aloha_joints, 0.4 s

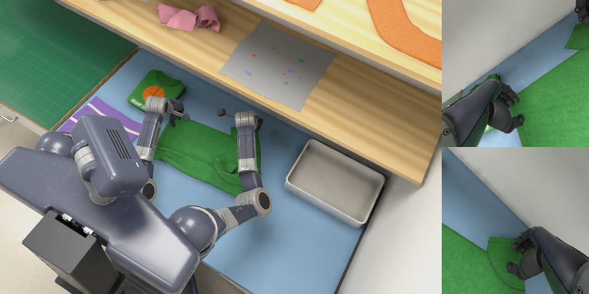R joints 14 59 -60 55 33 -63 27, 669 -98 851, -7 -1 -100, 99 12 -7, 27, tips 15 26 124, 21 68 125, 4 68 126, -13 68 122, -27 70 110. L joints -44 39 58 87 -27 -74 -12, 566 169 850, -6 -1 -100, -99 -12 6, 27, tips 15 -26 124, 21 -68 125, 4 -68 126, -13 -68 122, -28 -70 110. Torso joints 579. Base. Camera -202 -395 2224, 47 22 -86, 50 -87 6
[-0.768, 0.678, 1.011, 1.527, -0.471, -1.296, -0.203, 0.28, 0.015, -0.026, 0.124, 0.021, -0.068, 0.125, 0.004, -0.068, 0.126, -0.013, -0.068, 0.122, -0.028, -0.070, 0.110, 0.250, 1.029, -1.041, 0.958, 0.582, -1.102, 0.466, 0.28, 0.015, 0.026, 0.124, 0.021, 0.068, 0.125, 0.004, 0.068, 0.126, -0.013, 0.068, 0.122, -0.027, 0.070, 0.110, 0.579, 0.000, 0.000, 0.000]

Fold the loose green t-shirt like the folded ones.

[-0.719, 0.701, 0.995, 1.458, -0.465, -1.233, -0.210, 0.28, 0.015, -0.025, 0.124, 0.021, -0.069, 0.125, 0.004, -0.068, 0.126, -0.013, -0.069, 0.122, -0.028, -0.070, 0.110, 0.199, 1.053, -1.020, 0.847, 0.590, -1.018, 0.440, 0.28, 0.015, 0.026, 0.124, 0.021, 0.069, 0.125, 0.004, 0.068, 0.126, -0.012, 0.068, 0.122, -0.027, 0.070, 0.110, 0.579, 0.000, 0.000, 0.000]
